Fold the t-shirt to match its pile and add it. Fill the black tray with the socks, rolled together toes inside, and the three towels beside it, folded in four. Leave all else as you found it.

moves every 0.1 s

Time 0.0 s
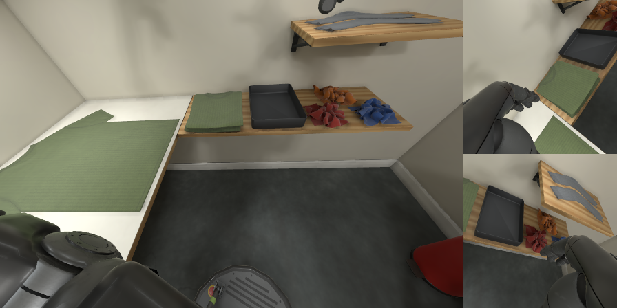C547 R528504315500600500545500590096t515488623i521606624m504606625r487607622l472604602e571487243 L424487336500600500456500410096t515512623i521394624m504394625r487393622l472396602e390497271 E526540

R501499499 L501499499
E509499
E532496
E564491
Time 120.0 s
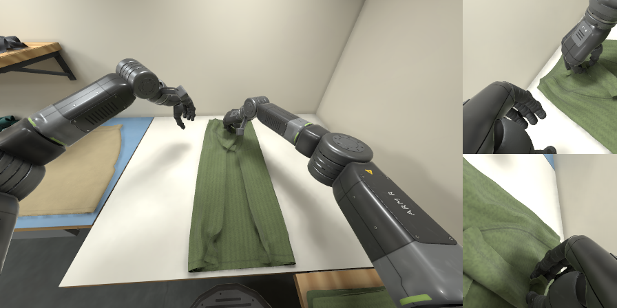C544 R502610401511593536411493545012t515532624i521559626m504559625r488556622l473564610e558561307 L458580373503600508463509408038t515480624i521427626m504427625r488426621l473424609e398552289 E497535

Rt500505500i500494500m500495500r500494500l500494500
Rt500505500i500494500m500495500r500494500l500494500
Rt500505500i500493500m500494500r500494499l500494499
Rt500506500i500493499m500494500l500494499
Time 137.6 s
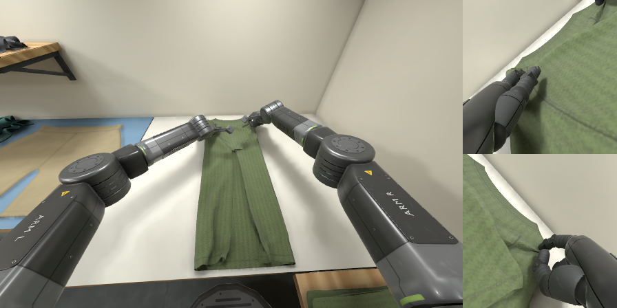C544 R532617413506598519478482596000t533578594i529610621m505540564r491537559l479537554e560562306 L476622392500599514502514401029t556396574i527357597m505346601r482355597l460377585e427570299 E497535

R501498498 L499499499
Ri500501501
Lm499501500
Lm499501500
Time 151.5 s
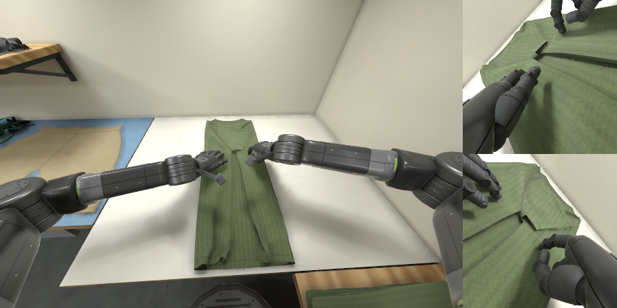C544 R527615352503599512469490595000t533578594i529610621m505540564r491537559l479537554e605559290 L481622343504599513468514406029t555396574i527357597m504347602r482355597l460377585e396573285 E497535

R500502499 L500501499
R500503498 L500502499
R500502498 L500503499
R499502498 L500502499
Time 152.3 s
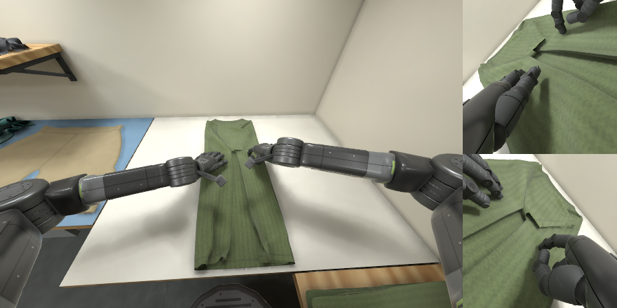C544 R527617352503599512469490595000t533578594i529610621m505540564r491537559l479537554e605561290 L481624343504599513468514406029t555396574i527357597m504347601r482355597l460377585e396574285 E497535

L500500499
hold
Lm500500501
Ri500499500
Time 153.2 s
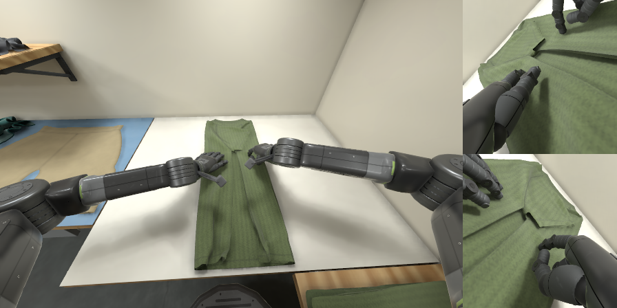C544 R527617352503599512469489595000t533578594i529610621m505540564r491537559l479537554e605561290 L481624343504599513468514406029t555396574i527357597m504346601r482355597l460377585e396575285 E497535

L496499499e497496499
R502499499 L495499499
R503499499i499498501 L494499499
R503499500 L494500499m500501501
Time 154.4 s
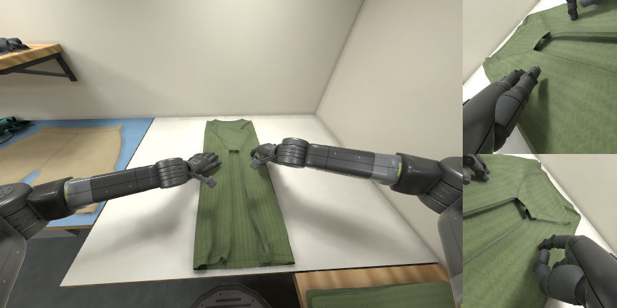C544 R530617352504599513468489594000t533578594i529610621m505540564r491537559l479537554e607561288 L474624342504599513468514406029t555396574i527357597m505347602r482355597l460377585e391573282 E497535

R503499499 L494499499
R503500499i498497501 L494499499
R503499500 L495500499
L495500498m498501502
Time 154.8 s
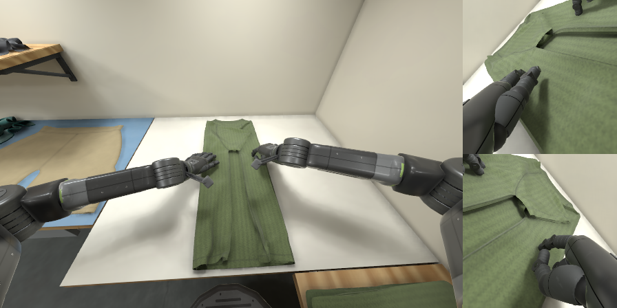C544 R531617352504599513468489594000t533578594i529610621m505540564r491537559l479537554e608561287 L472624342504599513468514406029t555396574i527357597m505347602r482355597l460377585e390573280 E497535

R502500500 L496499498
R502500499 L497499499
Ri499498500 L498499500
hold
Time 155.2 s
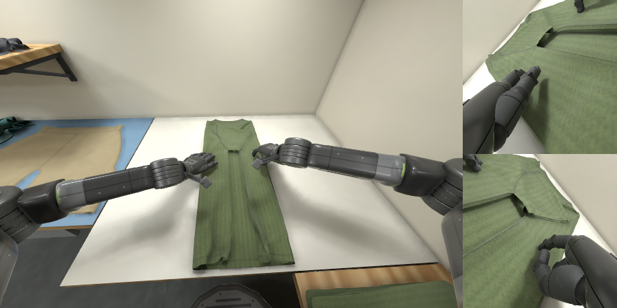C544 R532617352504599513468489594000t533578594i528610621m505540564r491537559l479537554e608561287 L471624342504599513468514406029t555396574i527357597m504346602r483355597l460377585e389573280 E497535

Lm499502501
Ri499498501
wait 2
Lm500501501
Ri500498501
hold
R500499500 L500498499
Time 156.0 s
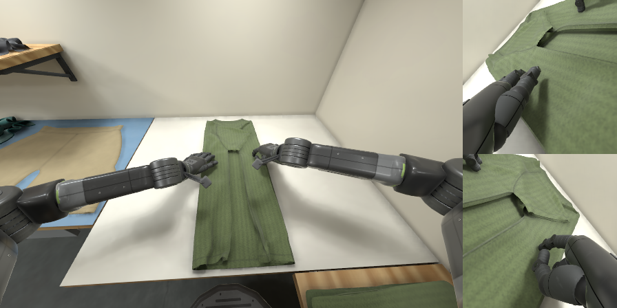C544 R532617352504599513468489594000t533578594i529610621m505540564r491537559l479537554e608561287 L471624342504599513468514406029t555396574i527357597m504347601r483355597l460377585e389573280 E497535

R500494499 L500493499
R500489499 L500486499m500501502
R500481499 L500478499m500500501
R500476499i500501500 L500471499m501499500e498483503
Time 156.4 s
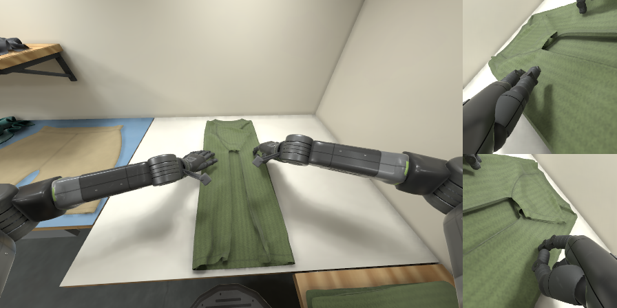C544 R532614352504599512468490594000t533578594i528608622m505540564r491537559l479537554e608559287 L471620342504599513468514406029t555396574i527357597m504347603r482355597l460377585e388571280 E497535

R500474499 L500469499
R500474499e500486501 L500469499
R499475500e500486501 L500470499m500499498
R500475500 L500469499
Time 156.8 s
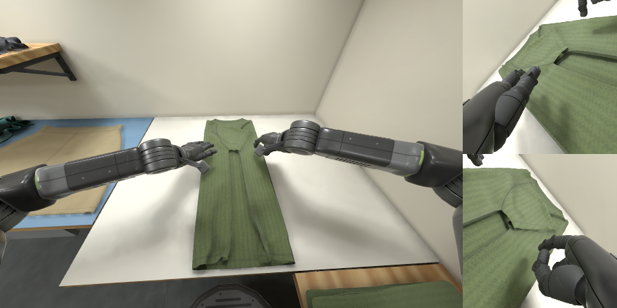C544 R532603352504599512468490594000t533578594i529609622m505540564r491537559l479537554e609553286 L471607342504599513468514406029t555396574i527357597m505346602r482355597l460377585e388564281 E497535

R499477499 L500472499
R500480499 L500476499m500499498
R500485499 L500481499m500498497
R500488499 L500487499
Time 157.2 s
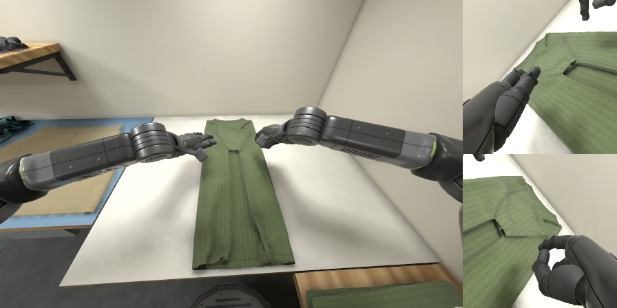C544 R532596352504599512468490594000t533578594i529609622m505540564r491537559l479537554e609550286 L471598342504599513468514406028t555396574i527357597m505349605r482355597l460377585e388559281 E497535

L500493499m500497497
hold
Lm500497496
Lm500498497
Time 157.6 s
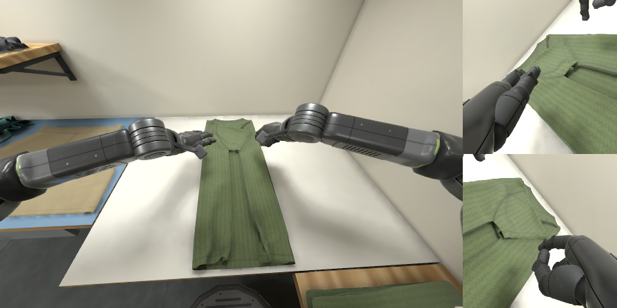C544 R532594352504599512468490594000t533578594i529609622m505540564r491537559l479537554e609550286 L471596342504599513468514406029t555396574i527357597m505346602r482355597l460377585e388559281 E497535

Lm500500499
Lt503502501i500501502
Lt519519511i498509510m500507507r500502503
Lt522548530i496519519m499519516r502511511l502503504
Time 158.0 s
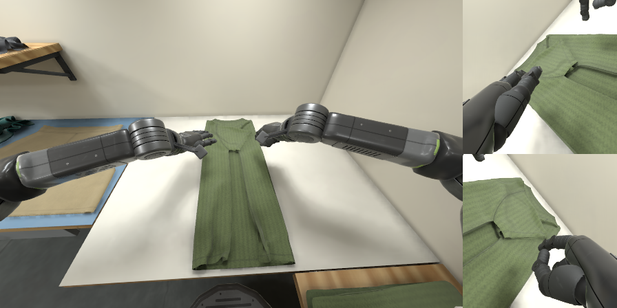C544 R532594352504599512468490594000t533578594i529609622m505540564r491537559l479537554e609550286 L471596342504599513468514406031t561399577i526359599m505347602r482355598l460377585e388559281 E497535

Lt501576544i495528521m499533520r504525519l506508510
Lt457591541i496527517m500534515r504530519l510516515
Lt445572523m500528509r503525513l510516513
Lt454539506i499510505m500516504r502515506l506510508
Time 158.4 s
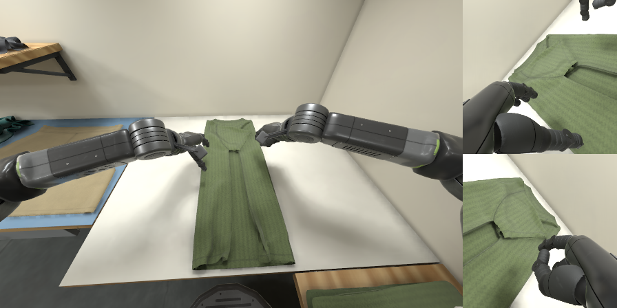C544 R532594352504599512468490594000t533578594i529609622m505540564r491537559l479537554e609550286 L471596342504599513468514406090t540493626i521390622m504386623r487386619l470391599e388559281 E497535

Lt478520497
Lt489509497l501501501
hold
Rt500498502 Lr500501500
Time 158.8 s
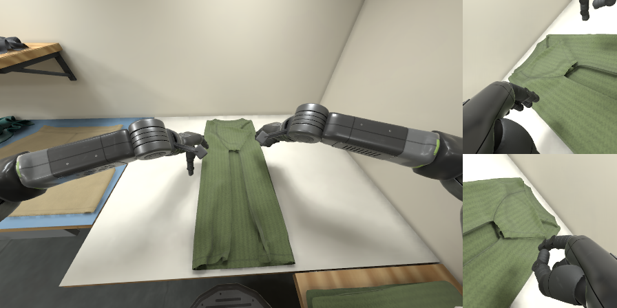C544 R532594352504599512468490594000t533578594i529609622m505540564r491537559l479537554e609550286 L471596342504599513468514406096t516512623i521394624m504394626r488392621l472397603e388559281 E497535

Rt499485516i498499501m500498512r500499503l500500501
Rt493453531i495498502m500510540r499498524l501496512
Rt486426528i493497502m499541557r497526557l499507541
Rt486428514m499565547r497564558l495540553
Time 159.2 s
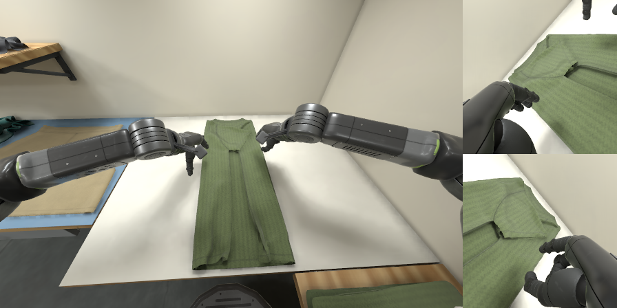C544 R532594352504599512468490594025t527538624i524608623m505548604r490535586l479532570e609550286 L471596342504599513468514406096t515513623i521394624m504394626r488393621l472396602e388559281 E497535

Rt488451500m499556522r498565537l492569534
Rt494476495r500543508l496556510
Ri500499500m500511499r500518498l497532493
Rr500509498l500511495
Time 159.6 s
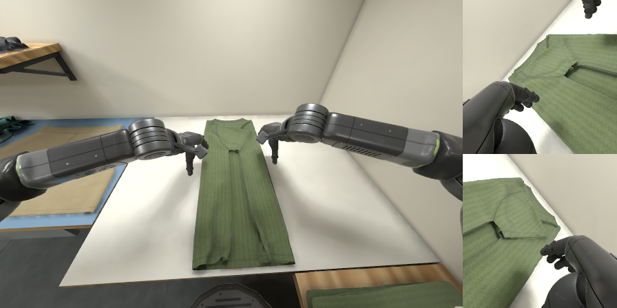C544 R532594352504599512468490594096t516489623i521606624m504604626r488601623l472598605e609550286 L471596342504599513468514406096t515513623i521394624m504394626r488393621l472396602e388559281 E497535

hold
hold
hold
hold
B498502499
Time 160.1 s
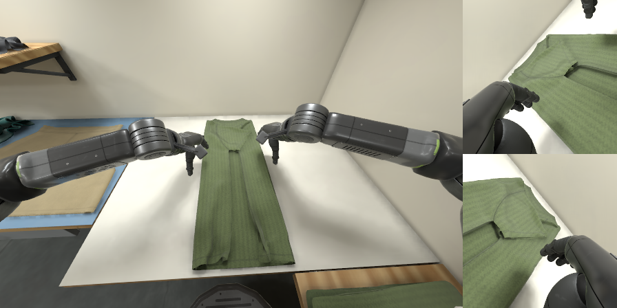C544 R532594352504599512468490594096t515488623i521606624m504606626r488606622l472604602e609550286 L471596342504599513468514406096t515513623i521394624m504394626r488393621l472396602e388559281 E497535

B491509495
L499498499 B480520489
R497496496 B470531484
B465536481
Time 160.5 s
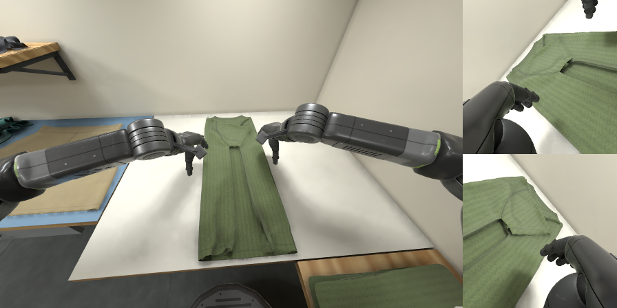C544 R531594351504599512468490594096t515488623i521606624m504606626r488606622l472604602e607549285 L470596341504599513468513406096t515513623i521394624m504394626r488393621l472396602e386558280 E497535

B465536480
B470531483
B480521489
B491508495
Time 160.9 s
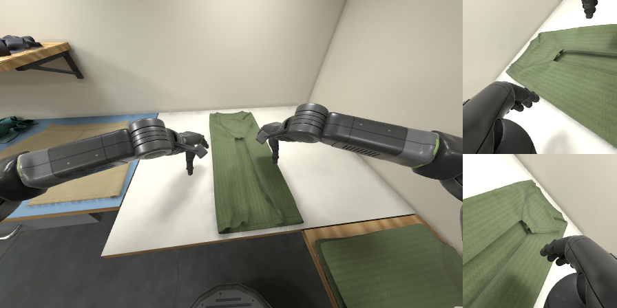C544 R533594353504599513468489594096t515488623i521606624m504606626r488606622l472604602e610550288 L471596343505599513468514406096t515513623i521394624m504394626r488393621l472396602e389559283 E497535

hold
hold
hold
R497497497500500500500
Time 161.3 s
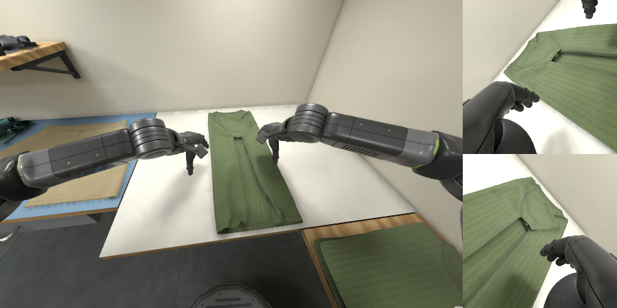C544 R532595352504599512468490594096t515488623i521606624m504606626r488606622l472604602e608550286 L471596342504599513468513406096t515513623i521394624m504394626r488393621l472396602e387559281 E497535

hold
hold
hold
hold
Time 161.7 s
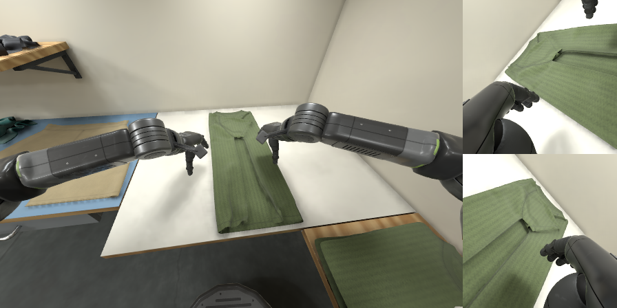C544 R532594352504599512468490594096t515488623i521606624m504606626r488606622l472604602e609550287 L471596342504599513468514406096t515513623i521394624m504394626r488393621l472396602e388559282 E497535

hold
hold
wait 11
R502498495500497500500t500512502i500489502m500494500r500495500l500497502 L501498495500502500500t500489502i500505501m500506500r500506500l500504502
R505498491499493500500t500517502i500484502m500489500r500489500l500492504 L503497490499505501500t500483502i500511501m500511500r500512500l501508504
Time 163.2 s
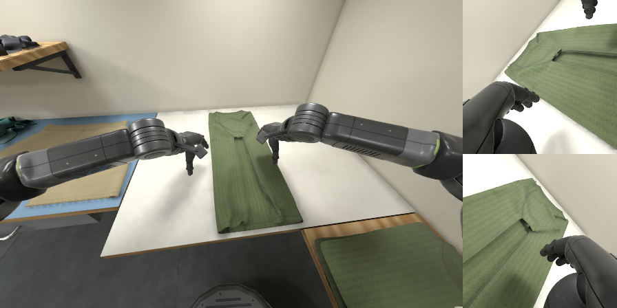C544 R532594352504599512468490594096t515488623i521605624m504606626r488606622l472604602e609550286 L471596342504599513468514406096t515512623i521394624m504394626r488394621l472396602e388559281 E497535

R508498487498489500500t499517501i500485501m500489500r500489500l500492504 L506495485498508501500t500483501i500512501m500511500r500512500l501508504
R510498484498487500500t499512500i500489500m500489500r500489500l500493503 L508495482498509501500t500488500i500512500m500511500r500512500
R511498482498486500500t500512500i500490500m500488500r500489500l500494503 L508496480498510501500t500489500i500512500m500512500r500513500l500506503
R511498481497486500500t500514500i500489500m500488500r500488500l500490503 L508496480497510502500t500487500i500511500m500512500r500512500l500507503
